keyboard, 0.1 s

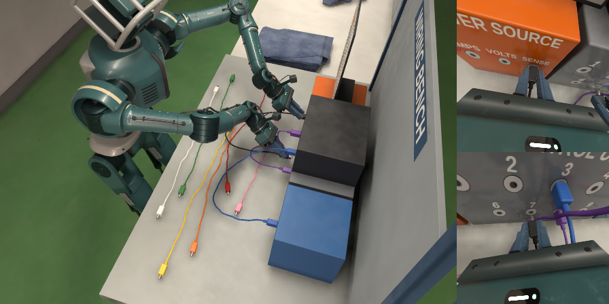R 235 1107 939, 69 59 -42, -27 -33 -90, 17. L 307 1071 1110, 75 62 -23, -30 1 -95, 17. Base. Camera 1166, 2 76 65, 100 -3 0

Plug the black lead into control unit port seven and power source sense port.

R> x16 L> x16
